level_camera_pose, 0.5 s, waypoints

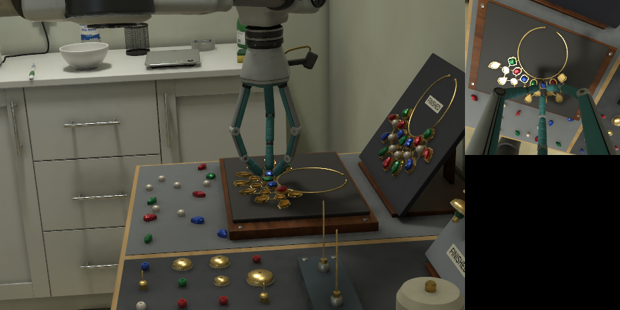R 41 427 1193, 0 100 0, -14 0 -99, 19, tips 0 -15 199, 14 8 200, -14 8 200. Base. Camera 489, -1 32 95, 100 4 0
R510607548500600500486500401019t500500500i500500500m500500500 B500500500

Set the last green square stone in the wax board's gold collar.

R488610575501600500463500407019t500499500m501499500
